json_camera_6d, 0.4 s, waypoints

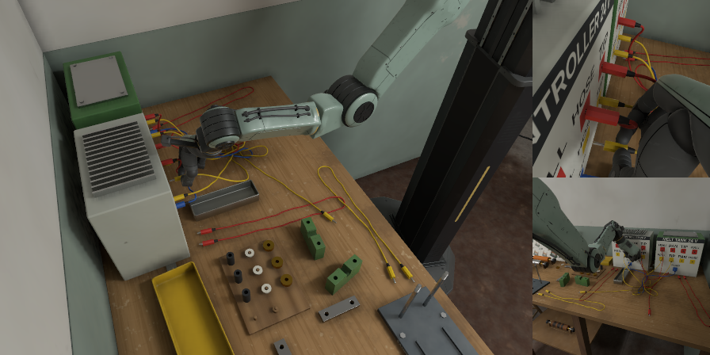R -212 3 986, -32 78 53, -23 -61 76, 0, tips 19 40 129, 25 63 131, 8 54 76, -14 52 67. Base. Camera 827, -1 -67 -74
{"arm": {"position": [-0.212, 0.003, 0.986], "rotation": [-0.919, -0.124, -0.374, -0.227, -0.608, 0.760], "gripper": 0.000, "thumb": [0.019, 0.040, 0.129], "index": [0.025, 0.063, 0.131], "middle": [0.008, 0.054, 0.076], "ring": [-0.014, 0.052, 0.067]}, "base": [0.000, 0.000, 0.000]}

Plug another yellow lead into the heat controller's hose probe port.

{"arm": {"position": [-0.213, 0.002, 0.981], "rotation": [-0.953, -0.104, -0.283, -0.186, -0.538, 0.822], "gripper": 0.000, "thumb": [0.024, 0.055, 0.122], "index": [0.028, 0.049, 0.122], "middle": [0.008, 0.054, 0.075], "ring": [-0.014, 0.052, 0.067]}, "base": [0.000, 0.000, 0.000]}
